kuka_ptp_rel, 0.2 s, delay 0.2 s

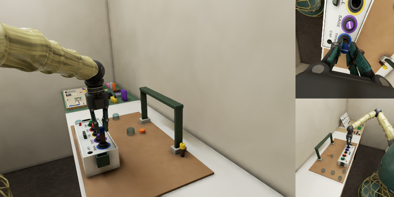R joints 132 59 44 122 -78 -73 -33, 613 -312 190, 1 -2 -100, 100 -7 1, 21. Torso joints 654. Base. Camera 435 -1068 538, 45 84 -30, 87 -48 -5

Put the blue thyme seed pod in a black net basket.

PTP_REL {A1 -1.08, A2 -0.28, A3 -0.74, A4 0.08, A5 -1.21, A6 1.40, A7 0.48}
GRIP(20.4)
